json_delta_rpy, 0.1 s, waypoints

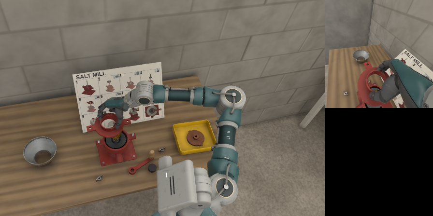R 569 -76 1032, -12 34 -93, 93 37 1, 64, tips 15 8 125, 24 87 125, 6 87 125, -10 43 56, -22 41 51. Base. Camera -87 302 2153, 42 -43 -80, -61 -78 10

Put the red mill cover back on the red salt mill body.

{"arm": {"position": {"x": 3.4, "y": -28.1, "z": -30.0}, "rotation": {"roll": -0.7, "pitch": 0.2, "yaw": -0.4}, "grip": 0.52, "thumb": {"thumb_x": 4.4, "thumb_y": 47.1, "thumb_z": -13.0}, "index": {"index_x": -2.2, "index_y": -25.5, "index_z": -3.2}, "middle": {"middle_x": 0.5, "middle_y": -24.5, "middle_z": -5.1}, "ring": {"ring_x": 0.2, "ring_y": -0.5, "ring_z": 0.0}, "little": {"little_x": 0.4, "little_y": 0.0, "little_z": 0.0}}, "base": {"forward": 0.0, "left": -0.2, "turn_left": 0.0}}
